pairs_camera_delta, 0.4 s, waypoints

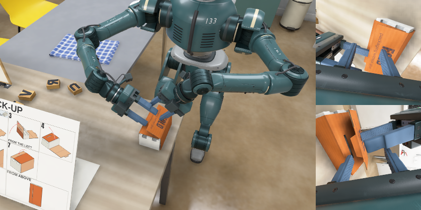R -31 40 884, 82 56 14, 47 -52 -71, 68. L -5 22 903, -64 43 64, 71 64 27, 52. Base. Camera 1562, 4 -70 -71

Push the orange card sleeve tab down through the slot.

R: position x=-1 y=+3 z=+4 rotation rx=+0.3 ry=-0.2 rz=+0.2 grip=+1 | L: position x=+0 y=+2 z=+2 rotation rx=+0.2 ry=-0.6 rz=+0.6 grip=+1 | base forward=+0 left=+0 turn_left=+0.0
